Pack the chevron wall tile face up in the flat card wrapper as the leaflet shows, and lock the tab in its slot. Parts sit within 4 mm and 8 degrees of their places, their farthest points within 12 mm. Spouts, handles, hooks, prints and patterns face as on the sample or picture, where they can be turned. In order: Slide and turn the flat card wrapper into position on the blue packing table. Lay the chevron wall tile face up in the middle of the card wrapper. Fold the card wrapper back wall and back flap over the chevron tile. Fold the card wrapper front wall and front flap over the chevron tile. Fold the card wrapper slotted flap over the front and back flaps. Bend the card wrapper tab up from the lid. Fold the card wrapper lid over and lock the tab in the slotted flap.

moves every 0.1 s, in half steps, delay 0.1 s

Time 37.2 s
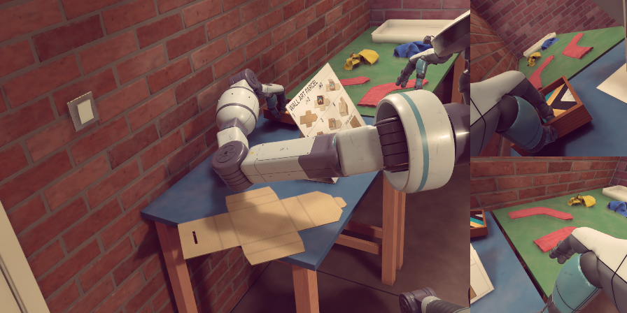C528 R639679670459591491490505599119t521486652i530630654m506630655e747693599 L519696691516597520439525425003t522452653i531430655m506428654e478674554

hold
hold
B499500501
B492499508
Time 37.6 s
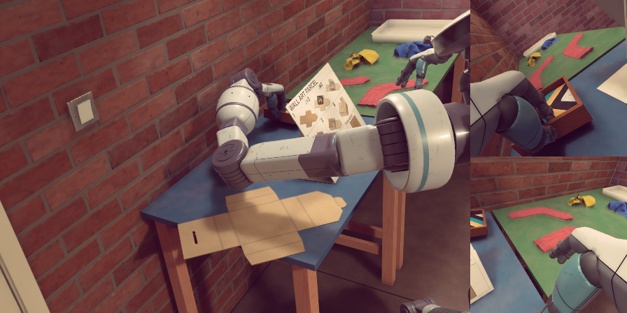C528 R639679670459591491490505599119t521486652i530630654m506630655e747693599 L519696691516597520439525425003t522452653i531430655m506428654e478673554

B478497521
B463494536
L499488487504500498500 B450491548
B443490555
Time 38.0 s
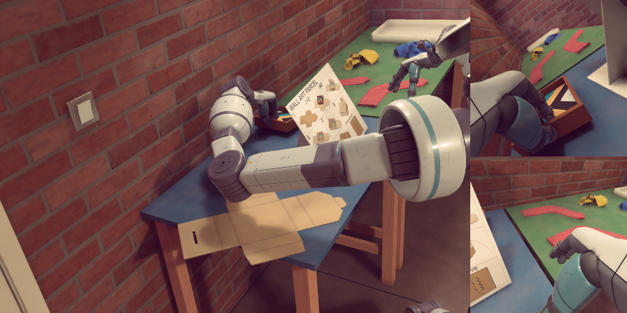C528 R627680660459590487482506598119t521486652i530630654m506630655e742693598 L507697673515597520444525421003t522452653i531430655m506428654e476673538

Lt505470487i498524489m501512494 B441490557
B445490553
B454492546
B466494534
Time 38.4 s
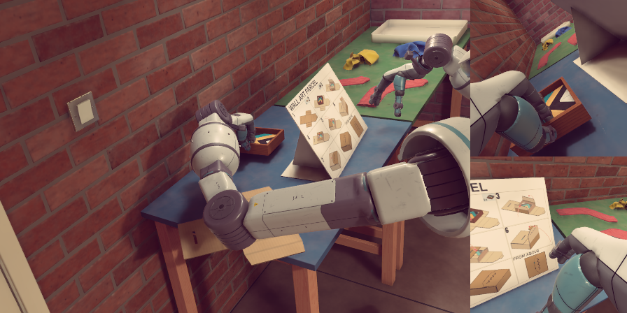C528 R606679632462591482467505594119t521486652i530630654m506630655e729693590 L485696625512596524458526413003t521452653i527429655m506429654e477674488

B481497519
hold
B499503499
B497507497
